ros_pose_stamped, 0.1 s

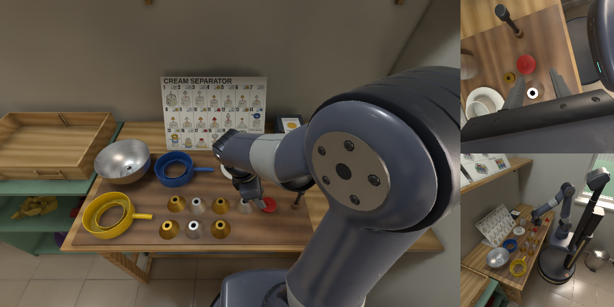R 343 65 132, 0 -39 -92, -100 0 0, 46. Base. Head 0 48. Camera 19 154 680, 67 0 -74, 0 -100 0
pose: {position: {x: 0.3434, y: 0.0653, z: 0.1316}, orientation: {x: 0.695, y: -0.691, z: 0.139, w: 0.141}}
gripper: {position: 0.0458}
base: {forward: 0.0000, left: 0.0000, turn_left: 0.000}
head: {pan: 0.003, tilt: 0.837}

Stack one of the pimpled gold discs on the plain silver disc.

pose: {position: {x: 0.3276, y: 0.1183, z: 0.1259}, orientation: {x: 0.695, y: -0.695, z: 0.128, w: 0.131}}
head: {pan: 0.004, tilt: 0.837}
